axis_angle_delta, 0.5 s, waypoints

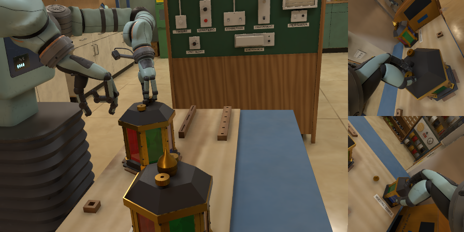R 434 -300 287, 1 0 -100, 99 16 1, 21, tips 13 17 104, 13 63 105, 5 37 62. L 427 38 200, 0 -1 -100, -55 84 -1, 11, tips 20 -24 104, 23 -47 105, 4 -49 104. Base. Camera 720 -859 491, -23 91 -35, 97 21 -8

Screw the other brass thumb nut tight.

right position: 0.0 0.1 0.0; rotation: -0.99 0.14 0.07 0.1; gripper: 7.5; thumb: 0.0 -2.7 -0.1; index: 0.5 2.5 0.0; middle: 0.0 4.3 4.3
left position: 0.1 0.2 0.0; rotation: 0.15 -0.02 -0.99 0.7; gripper: 0.0; thumb: -1.5 -2.6 -1.2; index: -0.6 1.5 -0.7; middle: 0.1 1.2 -0.6
base: 0.1 0.0 -0.1
